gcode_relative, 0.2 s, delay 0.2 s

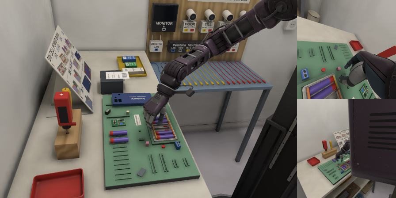R 357 -338 94, 0 2 -100, 99 12 0, 15, tips 13 20 105, 13 58 105, 5 36 62, -8 34 55, -18 33 49. Base. Camera 778 101 603, -55 -63 -55, -78 62 7

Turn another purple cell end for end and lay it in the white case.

G91 G1 X16.7 Y-10.9 Z-3.7 A0.1 B0.2 C-19.0 S14.4
